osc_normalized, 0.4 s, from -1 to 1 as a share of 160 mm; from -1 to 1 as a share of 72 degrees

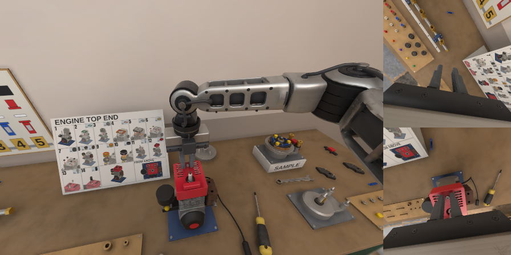R 431 -48 212, 0 0 -100, 4 -100 0, 15. L 415 513 316, 23 18 -96, 70 -72 3, 24. Base. Camera 128 -14 542, 82 -13 -55, -16 -99 0

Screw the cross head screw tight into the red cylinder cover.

[0.000, 0.000, 0.000, -0.001, 0.001, 0.650, 0.74, 0.000, 0.000, 0.000, 0.000, 0.000, 0.000, 0.57, 0.000, 0.000, 0.000]
